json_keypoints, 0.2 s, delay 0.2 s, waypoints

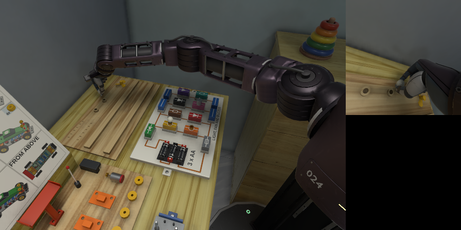R 448 -671 55, 1 0 -100, 34 -94 0, 5, tips 12 26 104, 13 52 106, 5 36 58, -8 33 52, -17 33 47. Base. Camera 465 44 568, -30 -65 -70, -91 41 2
{"arm": {"points": [447.2, -670.6, 175.1, 443.5, -658.7, 55.1, 452.1, -682.3, 55.2], "thumb": [12.4, 26.4, 104.2], "index": [13.3, 51.8, 105.6], "middle": [5.0, 36.5, 58.0], "ring": [-8.3, 33.4, 51.9], "little": [-17.3, 32.9, 46.7]}, "base": [0.0, 0.0, 0.000]}

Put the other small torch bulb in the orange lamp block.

{"arm": {"points": [473.7, -640.6, 243.0, 470.1, -631.2, 123.0, 478.4, -649.4, 123.0], "thumb": [13.5, 38.0, 100.7], "index": [14.8, 40.1, 101.7], "middle": [5.1, 36.5, 54.4], "ring": [-8.2, 33.3, 49.4], "little": [-17.3, 32.8, 44.3]}, "base": [-0.1, 0.0, 0.000]}
